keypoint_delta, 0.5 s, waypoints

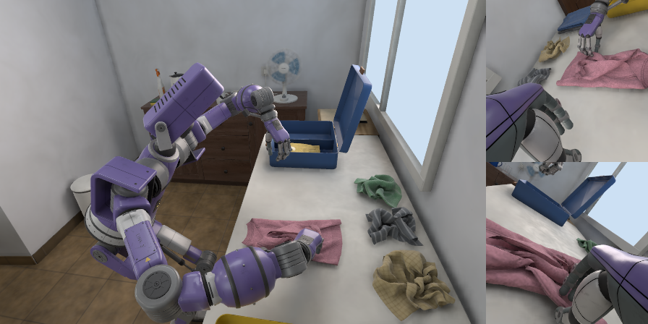R 144 669 601, 18 94 29, 51 -34 79, 17, tips 15 30 124, 21 62 126, 4 62 126, -12 65 121. L 84 516 954, -9 99 11, -62 -14 77, 30, tips 15 -24 124, 21 -70 125, 4 -69 125, -12 -70 122. Base. Camera 690, -4 49 87, 100 7 0

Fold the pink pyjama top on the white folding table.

R502502507509494511491506485t500509501i500489500m500488500r500492500 L500500500503501498497500505t500500500i500499500m500499500 B500499500
